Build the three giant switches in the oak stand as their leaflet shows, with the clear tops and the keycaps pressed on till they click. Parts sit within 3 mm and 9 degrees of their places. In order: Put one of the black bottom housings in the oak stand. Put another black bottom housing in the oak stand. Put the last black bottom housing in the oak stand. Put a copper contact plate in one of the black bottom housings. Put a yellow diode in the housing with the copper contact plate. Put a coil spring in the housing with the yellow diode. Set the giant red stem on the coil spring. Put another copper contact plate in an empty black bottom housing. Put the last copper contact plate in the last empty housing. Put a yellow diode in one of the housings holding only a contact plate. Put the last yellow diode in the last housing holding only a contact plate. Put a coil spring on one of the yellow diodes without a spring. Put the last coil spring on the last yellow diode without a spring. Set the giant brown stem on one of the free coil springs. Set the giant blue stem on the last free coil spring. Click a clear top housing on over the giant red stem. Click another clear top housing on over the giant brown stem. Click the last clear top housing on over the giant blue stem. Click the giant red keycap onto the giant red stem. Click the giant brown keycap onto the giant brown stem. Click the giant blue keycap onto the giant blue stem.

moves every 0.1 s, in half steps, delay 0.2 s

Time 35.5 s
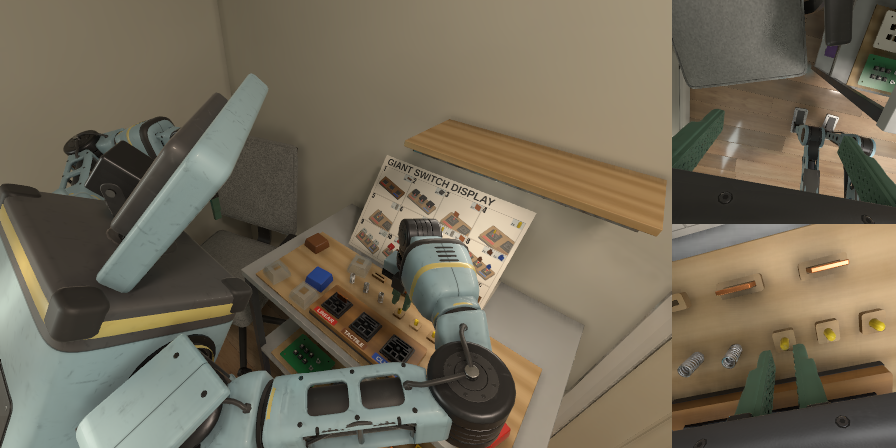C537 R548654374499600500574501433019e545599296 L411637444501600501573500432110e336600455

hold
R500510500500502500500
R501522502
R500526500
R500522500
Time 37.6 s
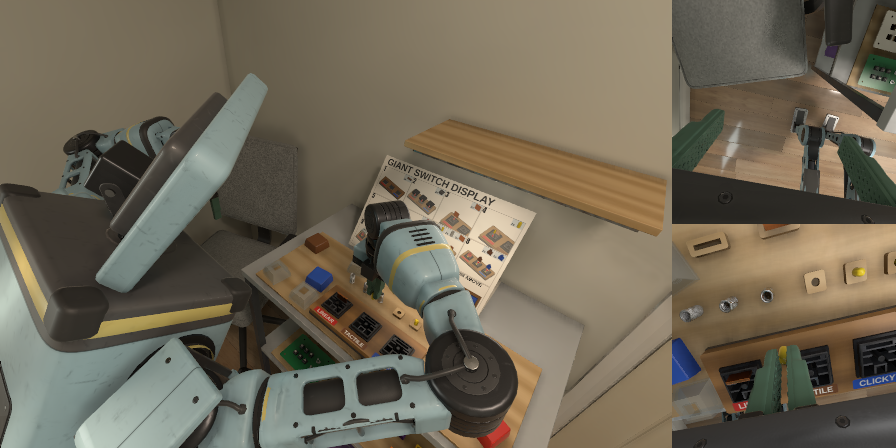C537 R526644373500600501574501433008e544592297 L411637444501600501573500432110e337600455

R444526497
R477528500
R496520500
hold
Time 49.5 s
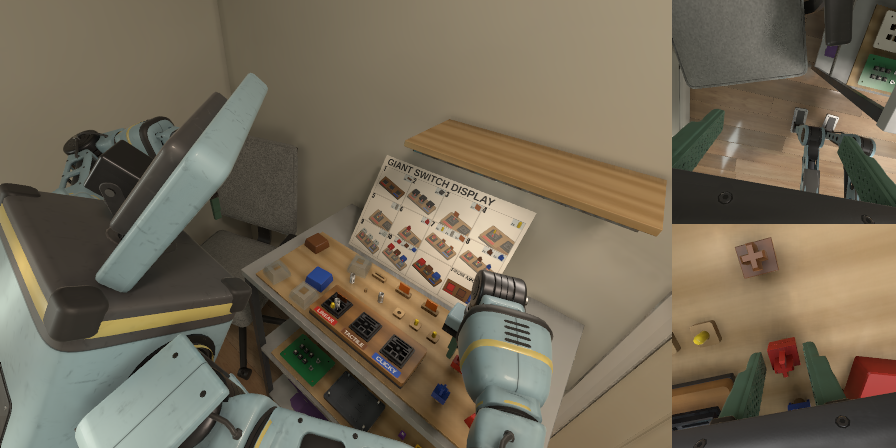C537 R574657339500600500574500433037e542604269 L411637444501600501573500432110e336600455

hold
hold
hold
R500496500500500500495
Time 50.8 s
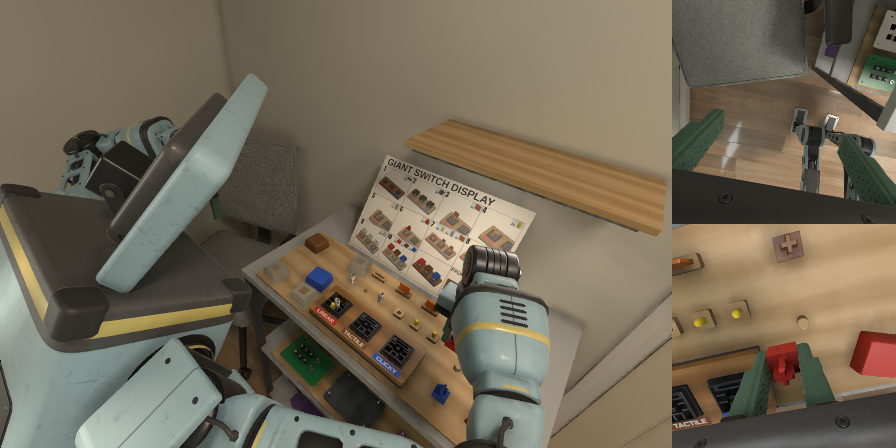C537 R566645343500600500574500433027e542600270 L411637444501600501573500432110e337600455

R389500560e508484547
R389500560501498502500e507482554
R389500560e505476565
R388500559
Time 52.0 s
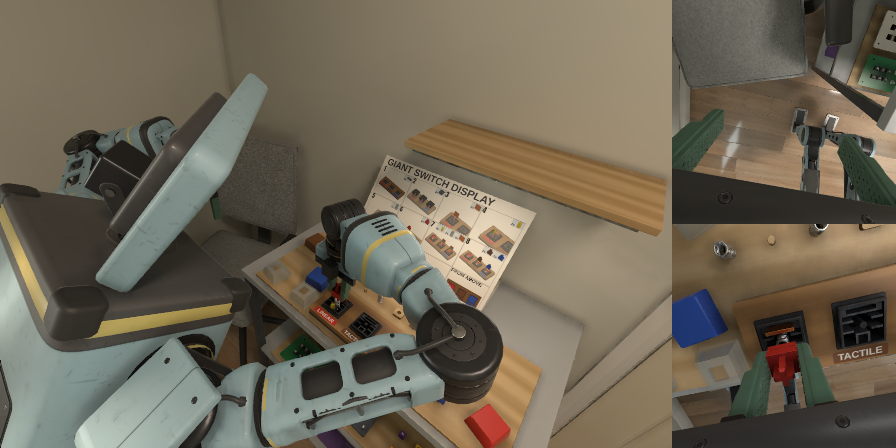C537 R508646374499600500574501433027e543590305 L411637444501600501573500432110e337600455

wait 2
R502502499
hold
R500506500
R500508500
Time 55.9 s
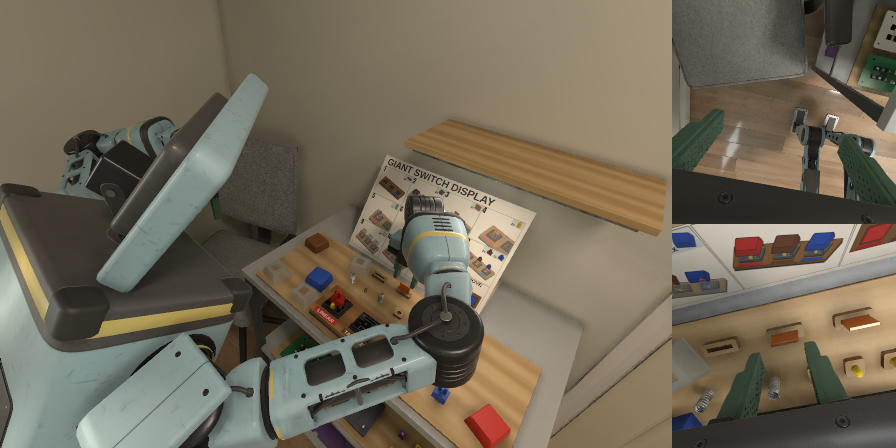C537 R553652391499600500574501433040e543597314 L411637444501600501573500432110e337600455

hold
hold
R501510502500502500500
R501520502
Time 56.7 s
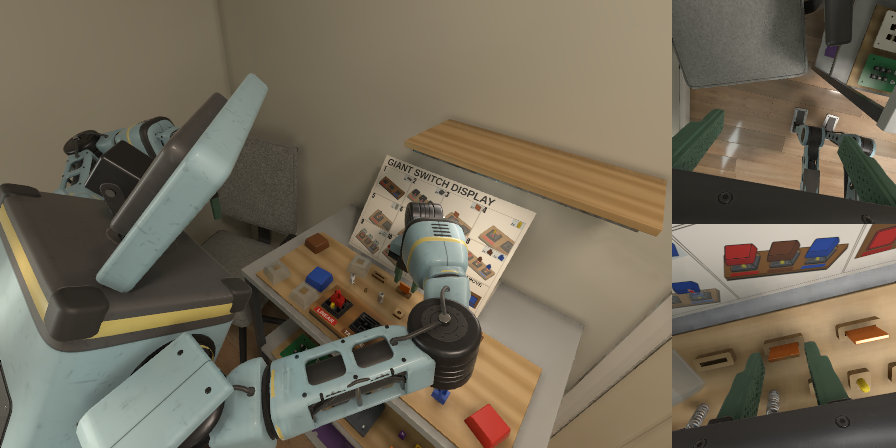C537 R554656391499600500574501432040e543599314 L411637444501600501573500432110e337600455

hold
hold
hold
R500498500
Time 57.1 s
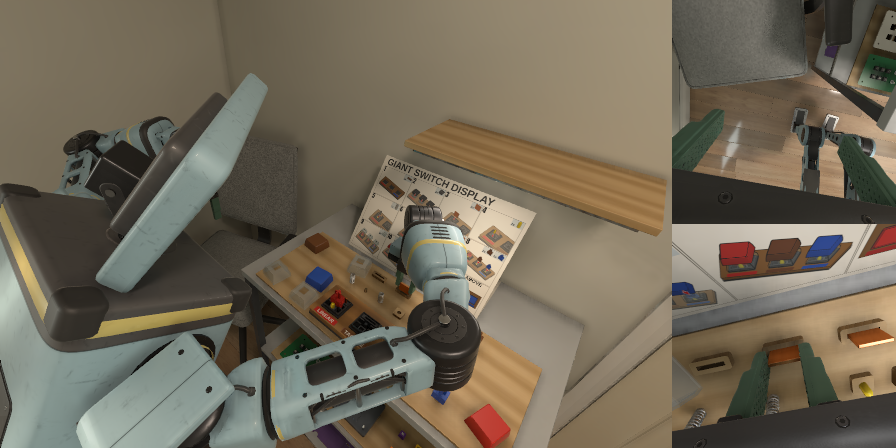C537 R554658391500600501574501432029e543600314 L411637444501600501573500432110e337600455

R500486500
R497470499
R495450496e496472498
R488440488
R466456464
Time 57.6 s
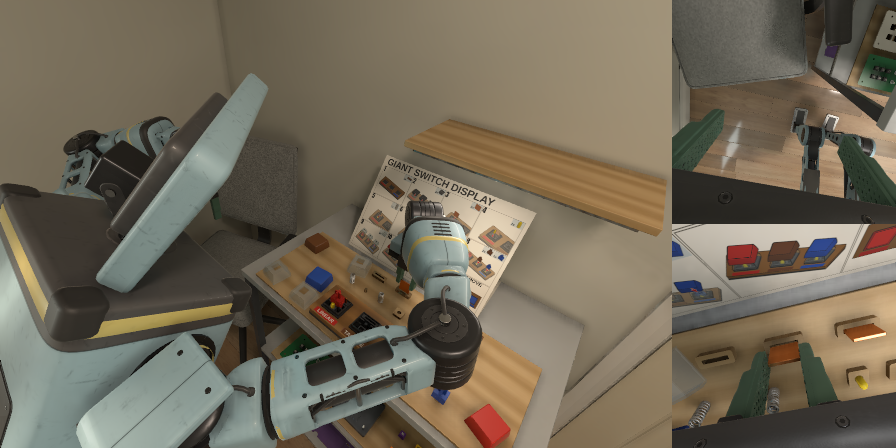C537 R553653391499600501574501433029e543599314 L411637444501600501573500432110e337600455

R444482438
R428496417e510494417
R419498409e506496414
R421500412e503502421
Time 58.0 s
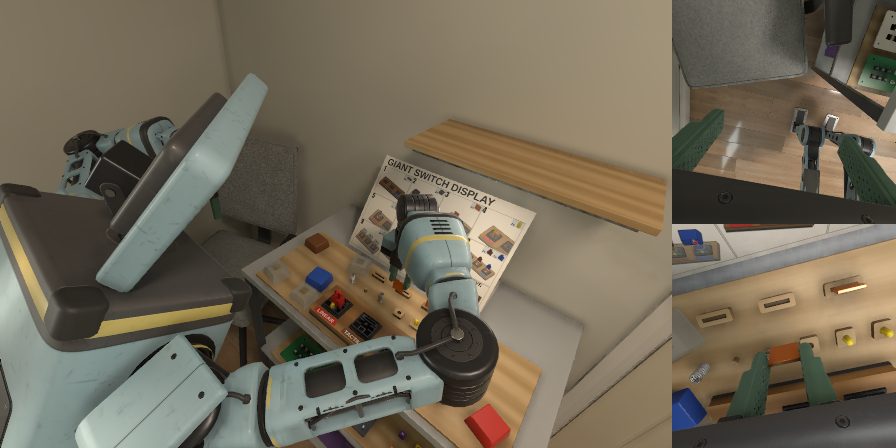C537 R545646382500600501574501433029e544595306 L411637444501600500573500432110e337600455

R431502425e500502434
R454506451
R478512476
R493510492
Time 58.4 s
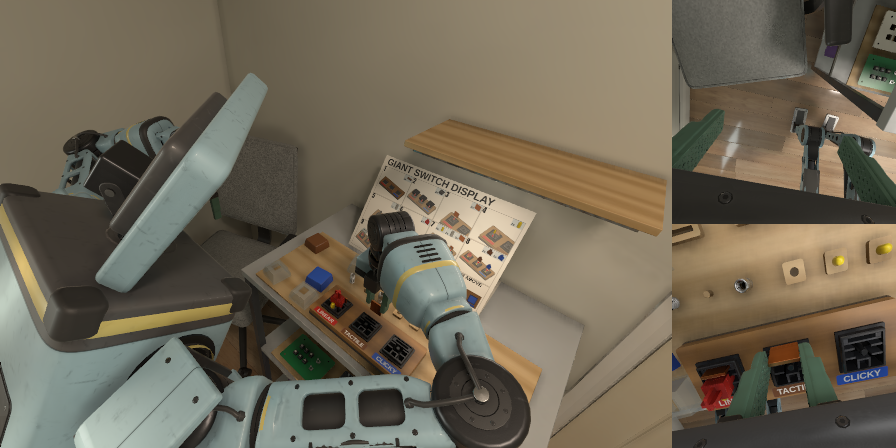C537 R529645365500600501574501433029e545594289 L411637444501600501573500432110e336600455

hold
hold
hold
R500502500500498500500
hold
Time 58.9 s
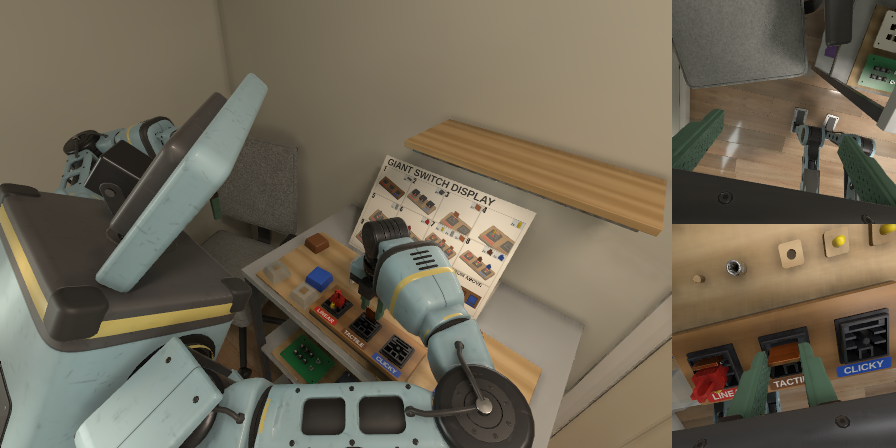C537 R528647363499600501574501432029e545595287 L411637444501600501573500432110e336600455

R500504500
R500508500
R500510500
R500510500
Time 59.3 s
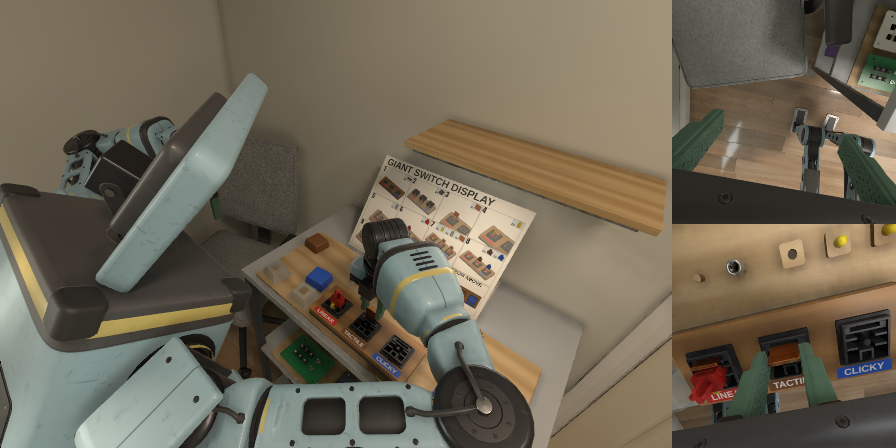C537 R528648363499600501574501433029e545595287 L411637444501600501573500432110e336600455

R500510500
R500512500
R500512500
R500512500
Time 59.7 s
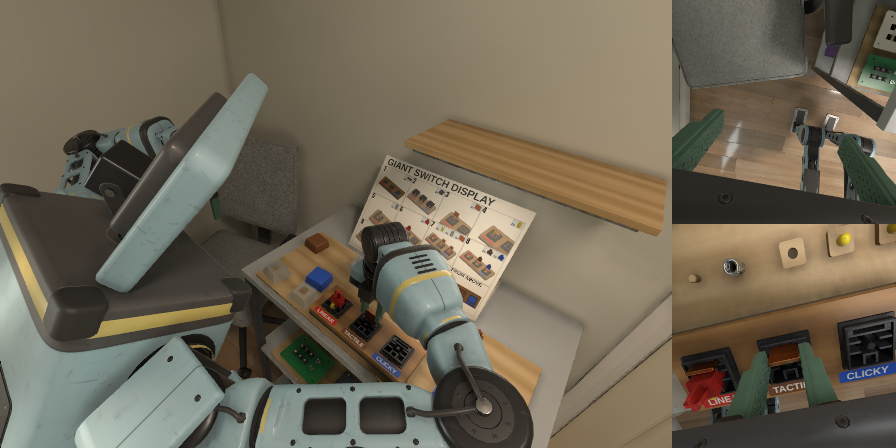C537 R528650363499600500574501433029e545596287 L411637444501600501573500432110e336600455

R500510500
R500510500
R500508500
hold
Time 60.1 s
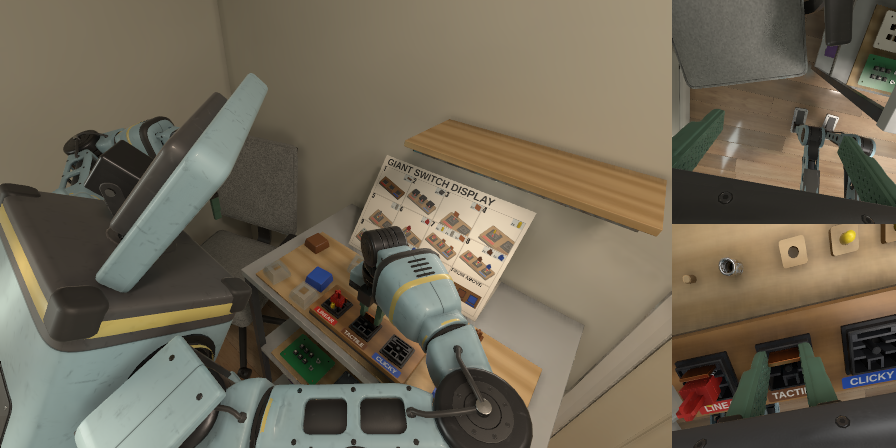C537 R528652363499600501574501433029e545597287 L411637444501600501573500432110e336600455

hold
R502500499500500500508
hold
hold
hold
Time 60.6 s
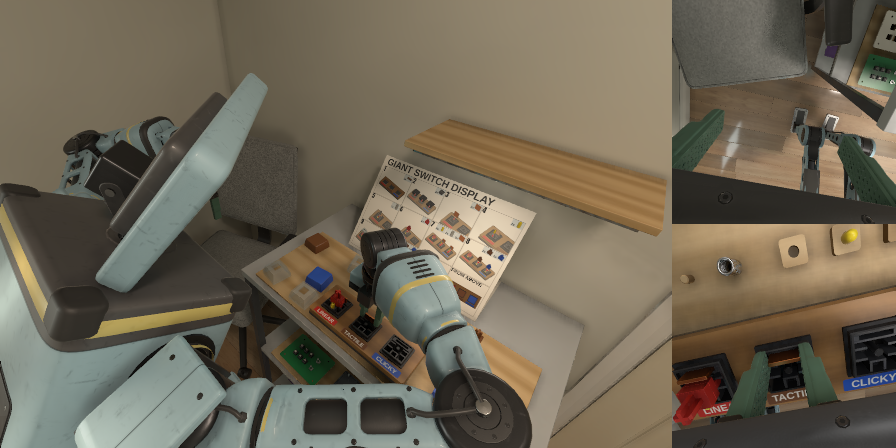C537 R528653363499600501574501433029e545598287 L411637444501600501573500432110e336600455

R500498500
R500486500
R501472502
R505472504
R516480507500500500503
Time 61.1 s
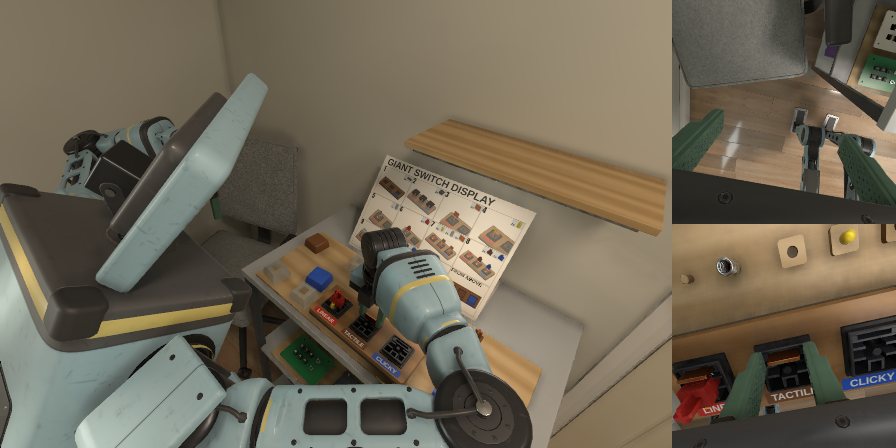C537 R528652363499600501574501433037e545598287 L411637444501600501573500432110e336600455

R548492518
R581498530e501498521
R606502539e501498532
R618500543e501500544
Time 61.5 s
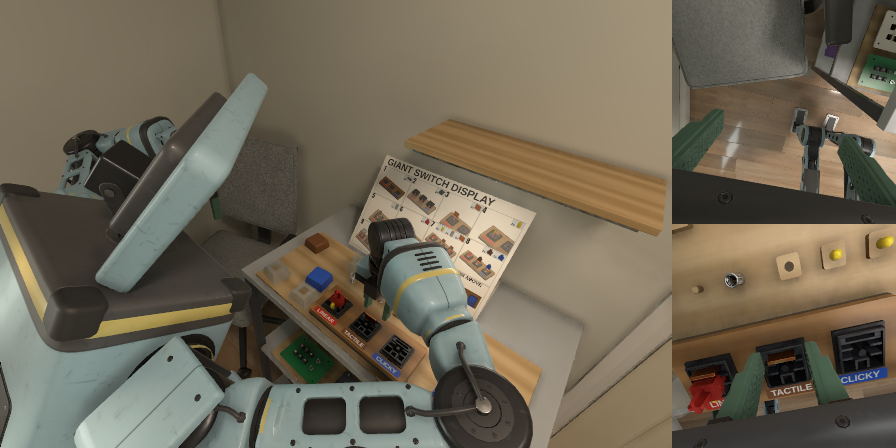C537 R533648365500600501574501433040e545596288 L411637444501600501573500432110e336600455

R619504542e501504556
R610508538e499506557
R579520527
R545526517
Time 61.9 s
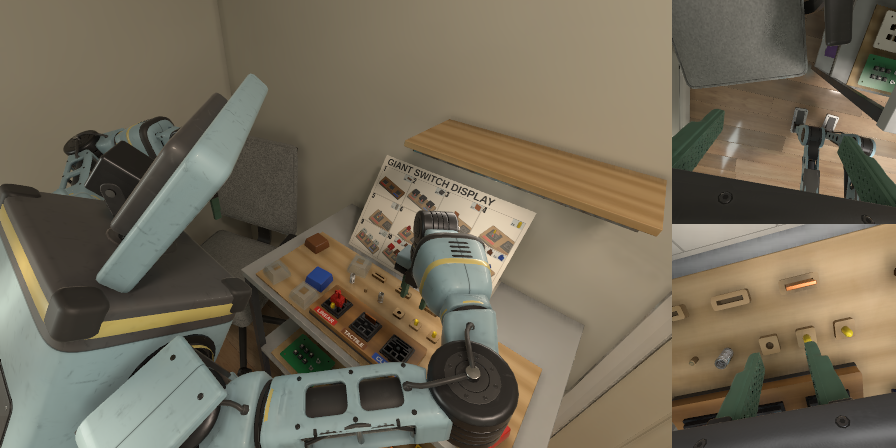C537 R557648373499600500574501433040e545596297 L411637444501600501573500432110e337600455

R521518508
R507506503499502498500
hold
hold
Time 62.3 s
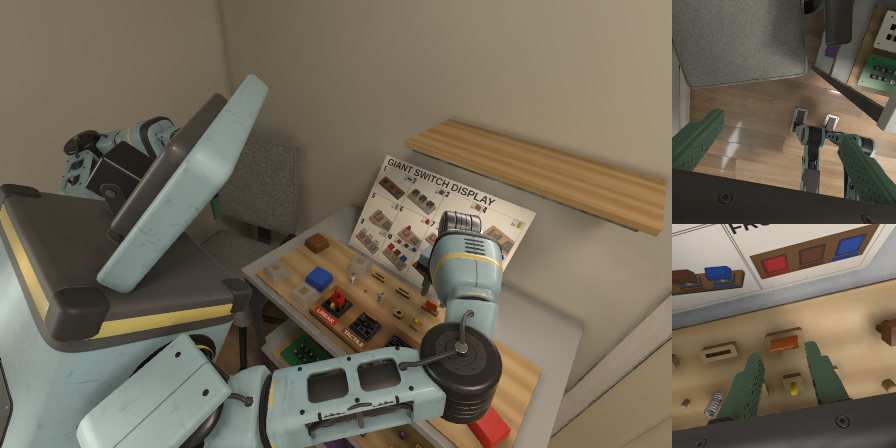C537 R568652377499600500574501433040e545599303 L411637444501600501573500432110e337600455

hold
hold
R500510500500498500500
R500520500
R500526500
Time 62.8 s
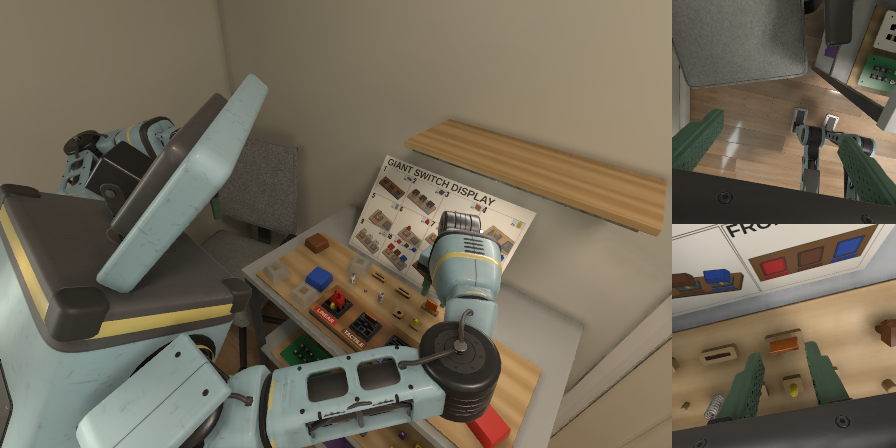C537 R568652377500600500574500432040e545599304 L411637444501600501573500432110e337600455

R500522500
R500514500
R500506500500500500487
hold
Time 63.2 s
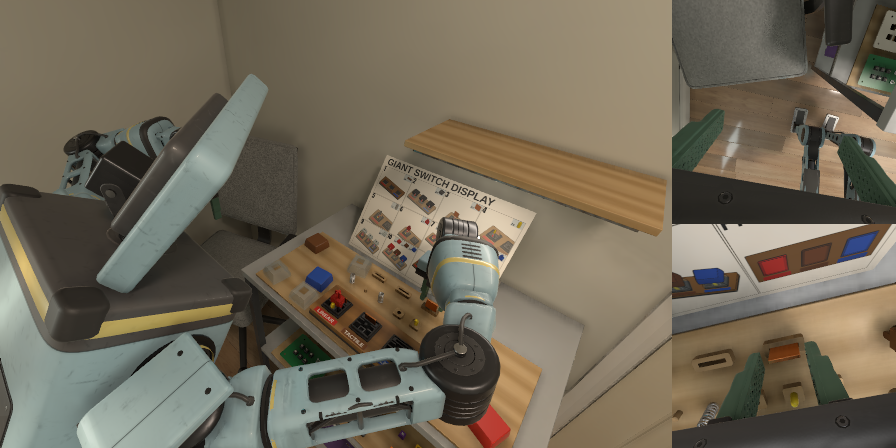C537 R568657377500600500574500433040e545601304 L411637444501600501573500432110e337600455

hold
hold
R500498500
R500486500500500500497
R500470500
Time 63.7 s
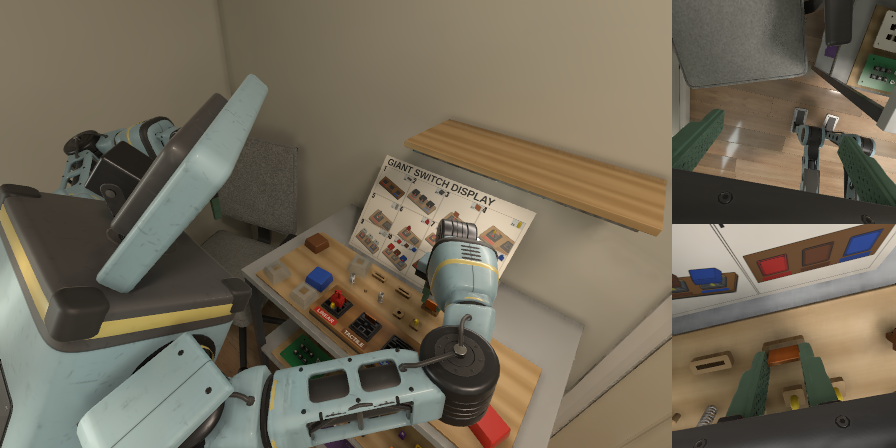C537 R568658377500600500574500433029e545601304 L411637444501600501573500432110e337600455

R497450495
R490440487e496472482
R468456463e499476452
R446480434e502490422
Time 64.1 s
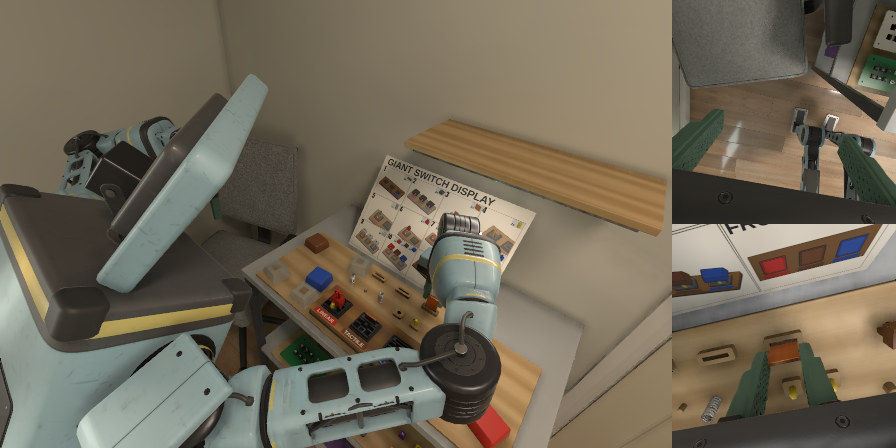C537 R568652377500600500574500433029e545599303 L411637444501600501573500432110e337600455

R431496413e500504400
R424500406e494508394
R424500410
R433502421
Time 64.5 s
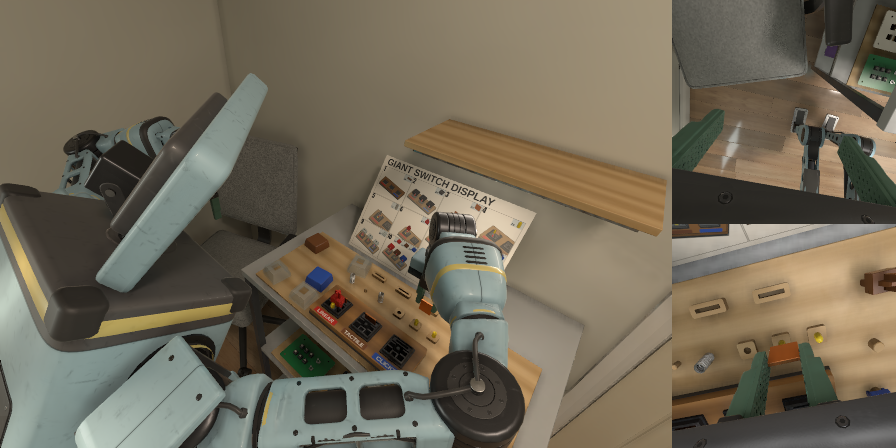C537 R558646365500600500574500433029e545596289 L411637444501600500573500432110e336600455

R456506447
R479510473
R493510492
hold
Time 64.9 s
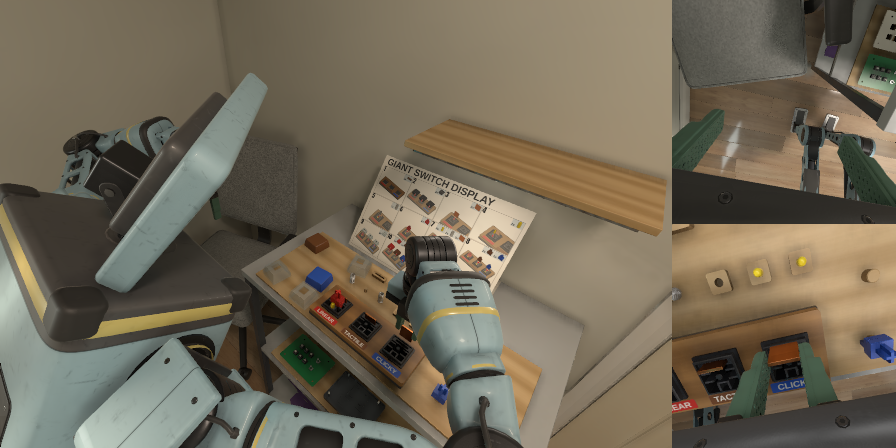C537 R545646349500600500574500433029e543599272 L411637444501600501573500432110e336600455

hold
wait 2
R500502500
R500504500
R500508500
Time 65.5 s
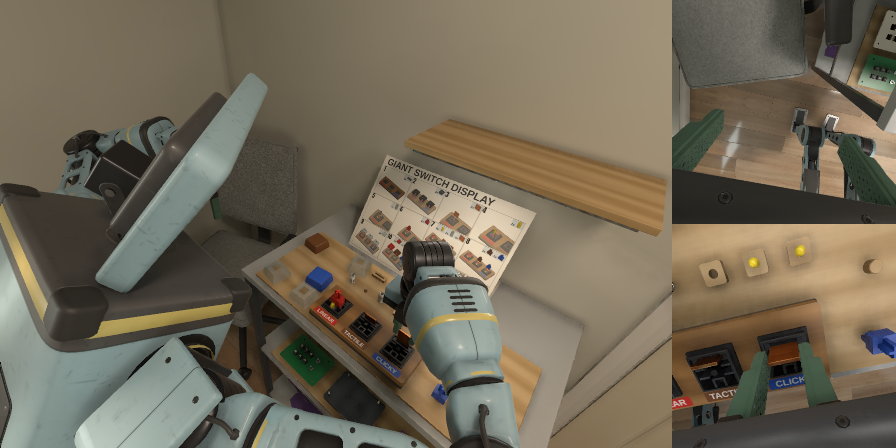C537 R544647348500600500574500433029e542600271 L411637444501600501573500432110e336600455

R500510500
R500512500
R500510500
R500510500
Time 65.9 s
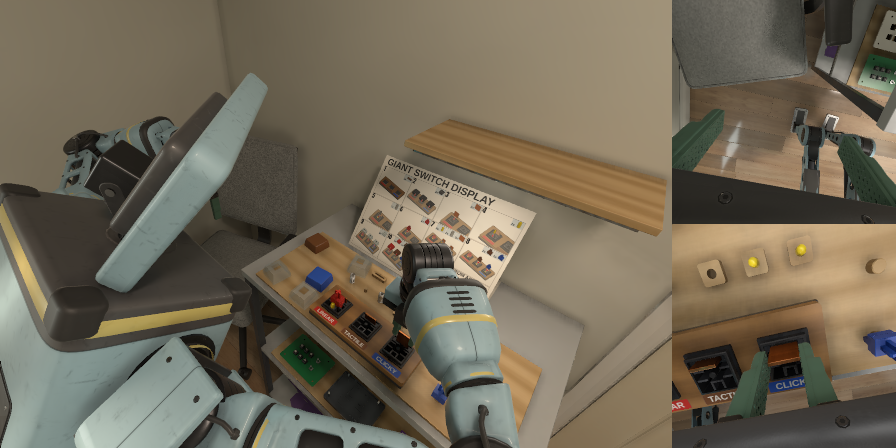C537 R544649348500600500574500433029e542600271 L411637444501600501573500432110e336600455

R500510500
R500512500
R500512500
R500510500
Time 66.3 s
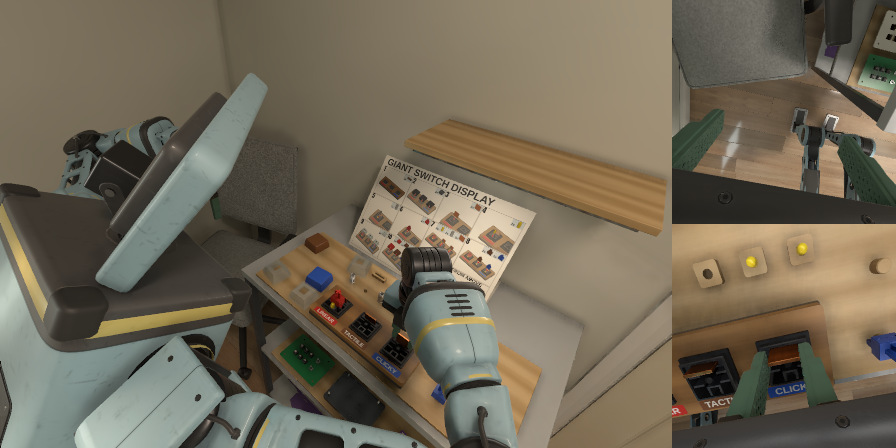C537 R544651348500600500574500433029e543601271 L411637444501600501573500432110e336600455

R500508500
hold
hold
R500500500500500500508
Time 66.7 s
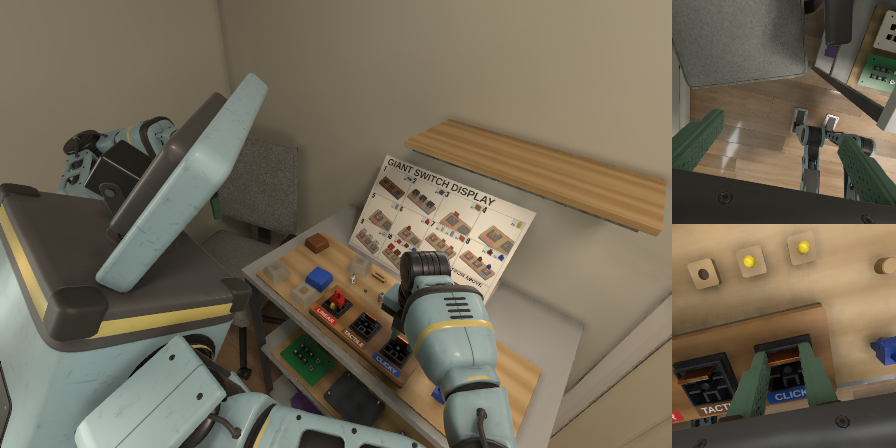C537 R544653348500600500574500433029e543602271 L411637444501600501573500432110e336600455

hold
R500498500
R500486500
R501474502
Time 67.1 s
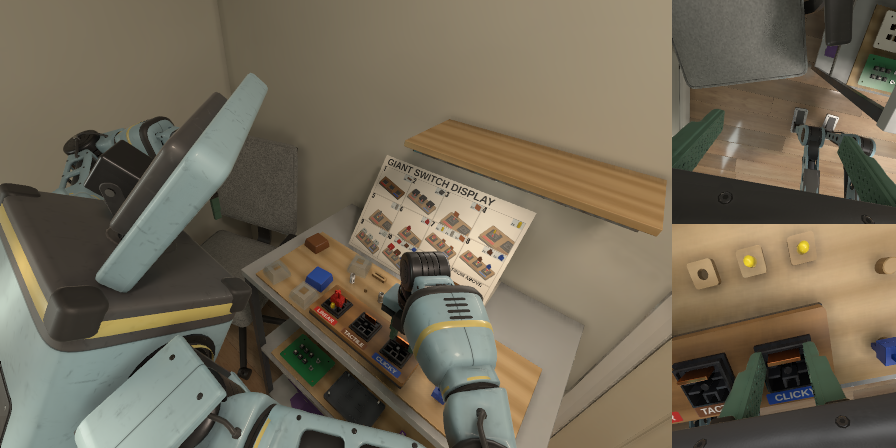C537 R544653348500600500574500433037e543602271 L411637444501600501573500432110e336600455

R501472502
R503480505500500500482
R516490523e504486521
R532498544e508484544
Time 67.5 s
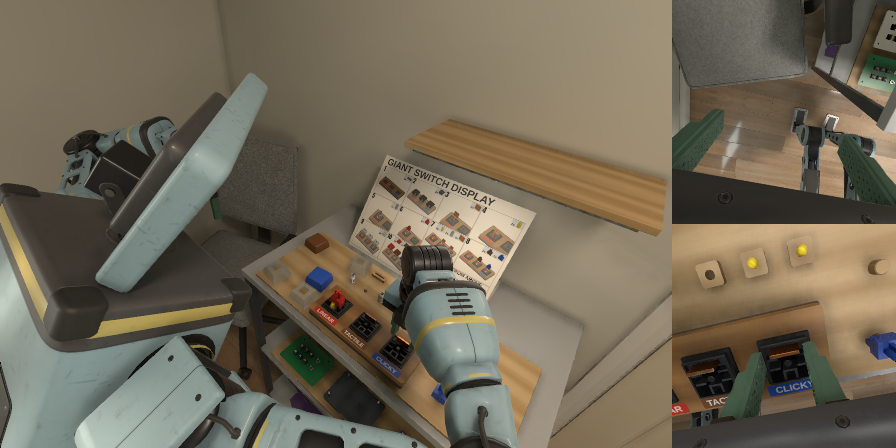C537 R544649348500600500574500433037e543601271 L411637444501600501573500432110e336600455

R548512567e512488565
R554528577
R544534560
R526530535
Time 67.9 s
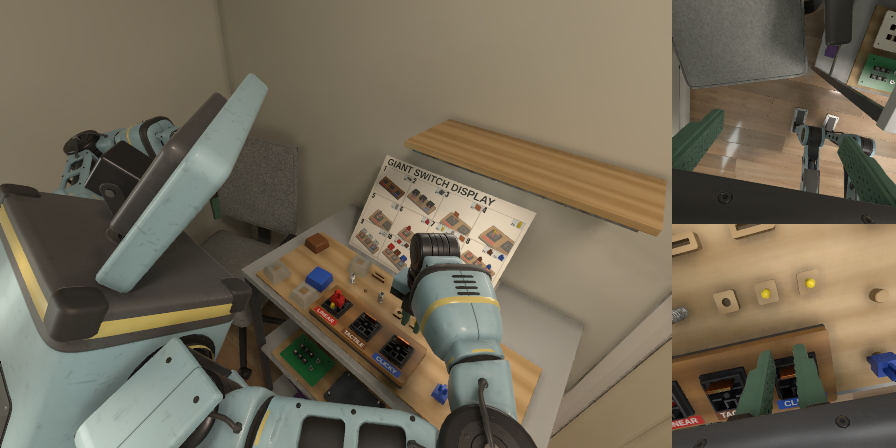C537 R550649357500600500574500433019e544598280 L411637444501600501573500432110e337600455

R511518514
hold
hold
hold
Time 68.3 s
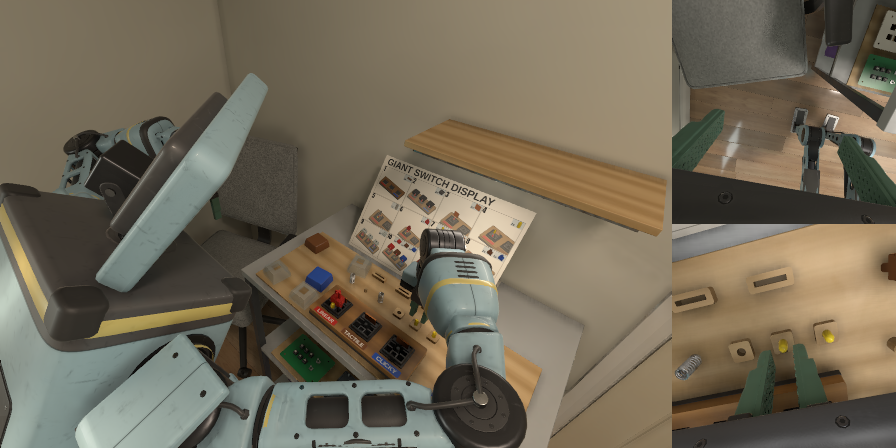C537 R557655366499600500574500433019e545600289 L411637444501600501573500432110e337600455

R500510500
R500520500500502500500
R500526500
R500522500
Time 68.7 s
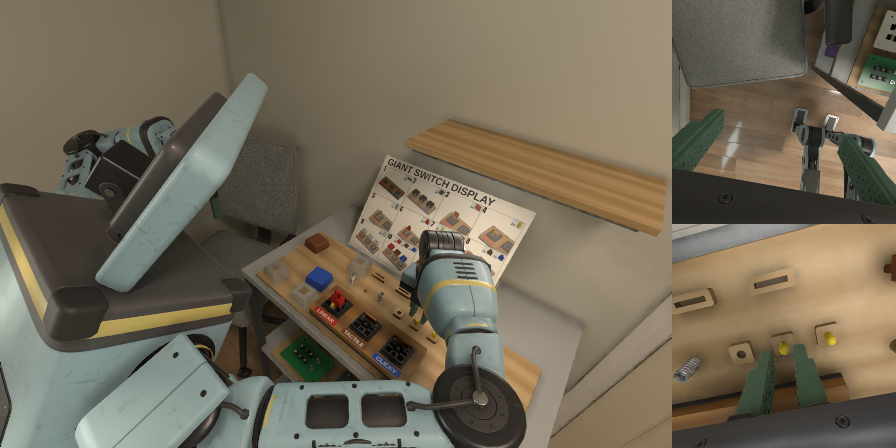C537 R557656366500600500574500433019e546600289 L411637444501600501573500432110e336600455

R500514500
R500506500500500500489
hold
hold
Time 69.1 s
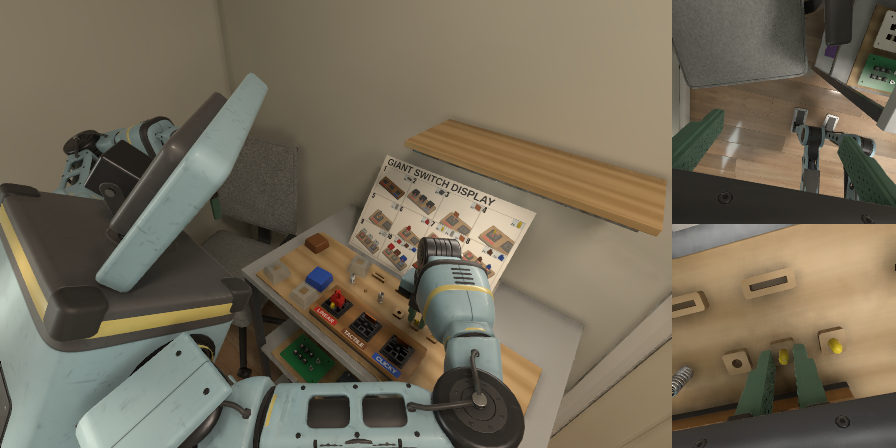C537 R557660366500600500574500432019e546602289 L411637444501600501573500432110e336600455

R500500500500500500497
R500498500
R500488500
R500472500
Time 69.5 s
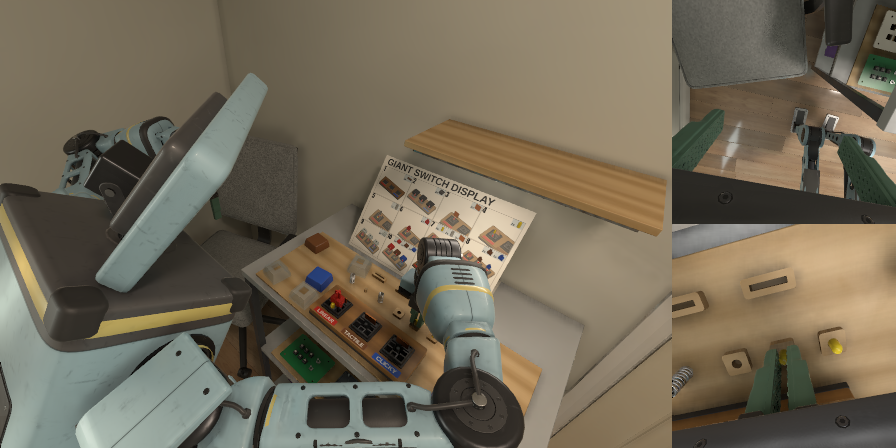C537 R557660366500600500574500432008e546602289 L411637444501600501573500432110e336600455

R496444500
R486426497e494468494
R458436488e493468485
R425460480
